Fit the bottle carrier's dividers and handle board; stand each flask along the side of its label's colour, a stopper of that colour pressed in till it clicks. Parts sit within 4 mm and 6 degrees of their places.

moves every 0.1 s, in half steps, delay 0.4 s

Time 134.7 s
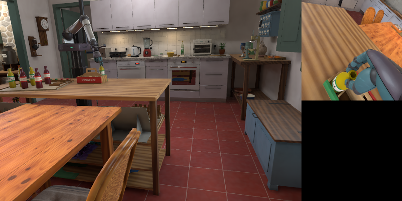C516 R378549762515599502530498405017t514527624i524557625m507561625r490543556l478542551e326437841

R496466502i500505500m499504500r500497504l500499503
R491444503t501501500r500498504l500499506
R479428503r500499504
R455428499500502500500r500501503
R428438495500504500500r500500502
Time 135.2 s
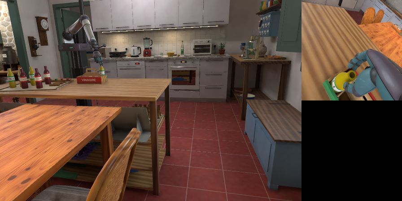C516 R378548762515599502530498405037t515519624i524572625m507571625r490542561l478540554e326436840

R399454492501508503500r500500501
R380468492501510503500
R369480491501512503500
R364486491499512504500
R362492489501512506500
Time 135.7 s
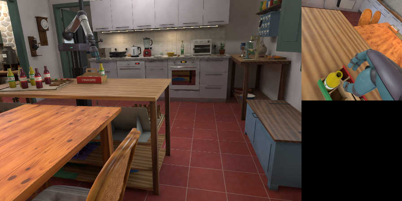C516 R370535761515599502529498404038t515520624i524573625m506573625r490540566l478539559e320426842

R362494489501512506500
R364496491501514506500
R361498491501514506500
R363498492501514506500
R361500491501514506500
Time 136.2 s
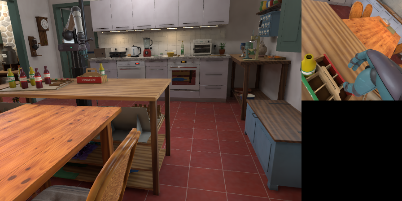C516 R342532758512599501521499402038t515520624i524573625m506573625r490540566l478539559e307415838

R361500491501516506500
R363500492501516506500
R363500492498516506500
R361502491498514506500
R361502491499514504500
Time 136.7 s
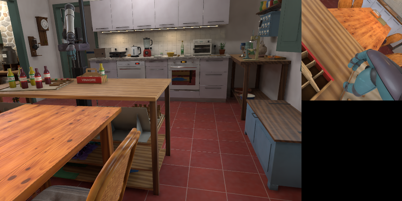C516 R314532756508600501511500401038t515520624i524573625m506573625r490540566l478539559e293409833

R362502489501514506500
R362506489501514506500
R364508491501512506500
R364512491499512504500
R370514490499510504500
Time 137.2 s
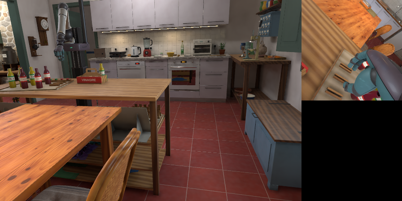C516 R285532753505600500500500400038t515520624i524573625m506573625r490540566l478539559e279406829

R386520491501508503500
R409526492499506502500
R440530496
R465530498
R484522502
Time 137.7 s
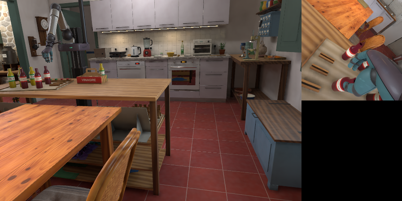C516 R257535750501600500491500400038t515520624i524573625m506573625r490540566l478539559e261407824

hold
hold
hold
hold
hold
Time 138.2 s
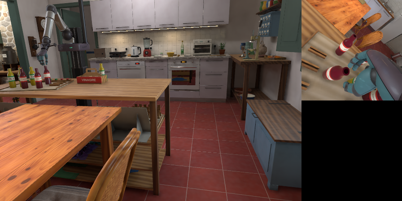C516 R247541749501600500489500401038t515520624i524573625m506573625r490540566l478539559e252412820

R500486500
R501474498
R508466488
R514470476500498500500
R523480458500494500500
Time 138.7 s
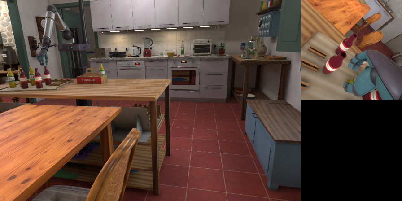C516 R247541749500600500489500401038t515520624i524573625m506573625r490540566l478539559e251412820

R530492445502490501500
R528506447
R523516458500494500500
R514526476
R507528490
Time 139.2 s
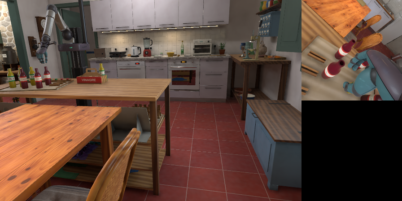C516 R249536744500600500491500400038t515520624i524573625m506573625r490540566l478539559e253410822

R501520498
hold
R499502502
hold
hold
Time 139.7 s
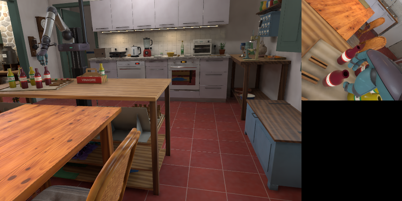C516 R253540737500600501494501400038t515520624i524573625m506573625r490540566l478539559e254416817

R502498497
R506500492
R506510492
R502522497t500505500i500495500m500496500
R499530502
R498532503t500505500i500495500m500496500
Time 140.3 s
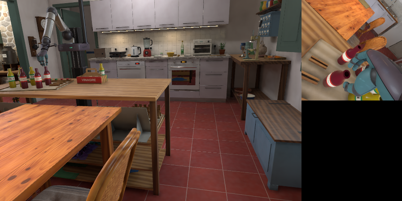C516 R254541736500600500494500400038t515520624i524573625m506573625r490540566l478539559e254417816

R498528503t500504500i500495500m500496500
R499522502t500504500i500495500m500496500
Rt500504500i500495500m500496500
Rt500504500i500495500m500496500
R498500503t500499500i500495500m500496500
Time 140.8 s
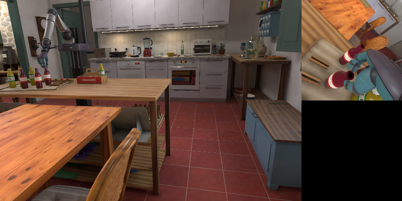C516 R254546735500600500494500400028t515525624i524568625m506569625r490540566l478539559e255421813

Ri500495500m500496501
Ri500500499m500496501
Ri500501500m500495500
Rt500506499i500497499m500498499
Rt500514496i499492498m500495497r500500498l501501498
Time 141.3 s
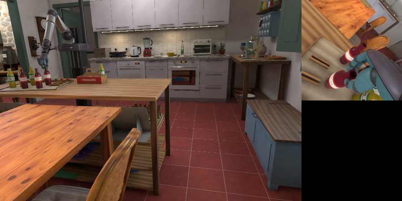C516 R254548735500600500494500400020t515527625i524561626m506563625r490540566l478539559e255423812

Rt500515496i499492498r500500497
R499496502t501516496i498492498m500493497l501501497
R501486503t501516495m499492496r500500497
R503472502i498492497r500500497l501500498
R515452503t501517495i499491497m499491496l500500498
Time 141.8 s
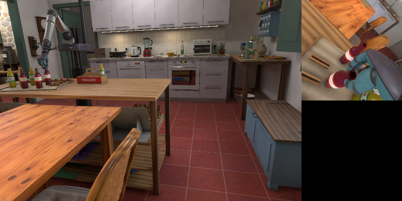C516 R254548735500600500494500400017t515528624i524559625m506561625r490540565l479539558e255423812

R531438504499498502500t502519494i498490496r500500497l500500498
R562430505499496502500t502521493i498489496m500490495l500500498
R587434508500494500500t502522493i498488496m500489495r500501497l500501498
R609442510500492500500l500501498
R622452512500492500500r500501498l500501498
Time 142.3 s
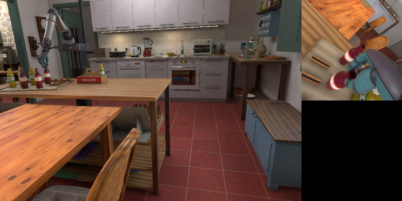C516 R256544736500600500494500400016t515529624i524559626m506561625r490540561l479540555e256420813

R629462512500490500500
R633468514500490500500
R633472514500488500500r499501499l500501499
R633476514500488500500
R633480514500486500500
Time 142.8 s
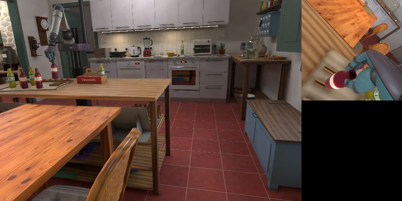C516 R276533737500600500499500400015t515529624i525558626m506561625r490541557l478541552e270413820

R634482516500486500500
R634482516500486500500
R634484516500488500500
R634486516500488500500
R634488516498486499500
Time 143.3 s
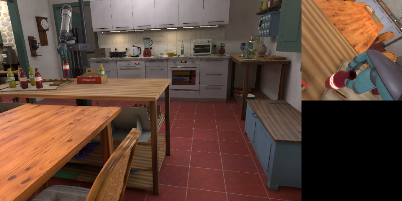C516 R304528739500600500508500400015t515529624i525558626m506561625r490542556l478542551e289412827

R634488516498486499500
R634490516500488500500t503522492i497489495r500501500
R634492516500488500500
R633494517500488500500
R624498516498490499500
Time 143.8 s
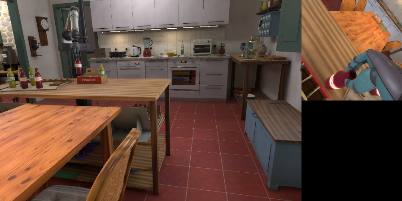C516 R333526742499600500518500402015t515529624i525558626m506561625r490542556l478542551e303416833

R614502517498492499500
R593510512
R573516510500496500500
R543522507
R523522506
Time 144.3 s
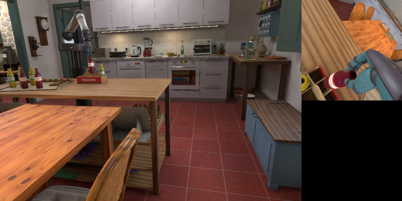C516 R360526745499600500526500403015t516529624i524558625m506561625r490543556l478542551e315424837

R507516504
hold
hold
hold
hold
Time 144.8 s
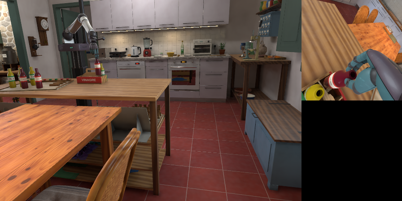C516 R373531746499600500528501404015t516529624i524558625m506561625r490543556l478542551e322433837

R502496504
R504496505
R506494509
R506494509
R504496508
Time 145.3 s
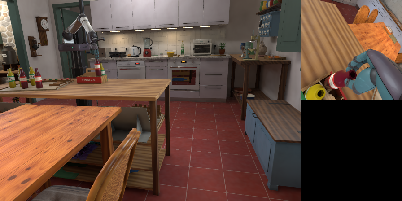C516 R373531746499600500528501404015t516529624i524558625m506561625r490543556l478542551e323434837

R499498504
R498500503
R499502502
R498506503
R499508502
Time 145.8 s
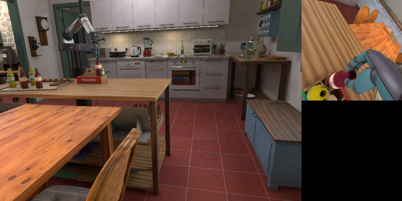C516 R374532747499600500528501404015t516529624i524558625m506561625r490543556l478542551e323435838

R498508503
R498508503
R498508503
R498510503
R499510502t503521493i497487495
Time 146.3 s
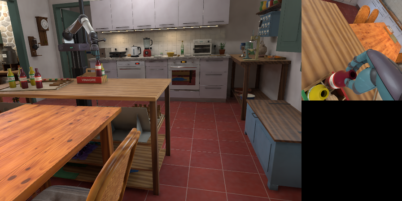C516 R374534747499600500528501404015t516529624i524558625m506561625r490543556l478542551e324436838

R499510502
R498510503
R498510503
R498510503
R498510503
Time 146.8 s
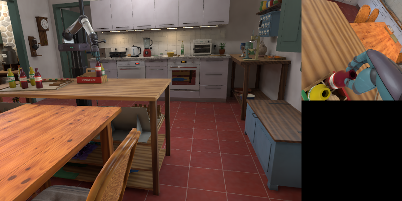C516 R374537747499600500528501404015t516529624i524558625m506561625r490543556l478542551e324437837

R498510503
R498510503
R498510503
R499510502
R499510502
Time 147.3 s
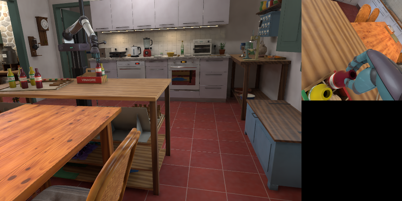C516 R374540747499600500528501404015t516529624i524558625m506561625r490543556l478542551e325439837

R499508502
R498508503
R498510503
R498510503
R498510503
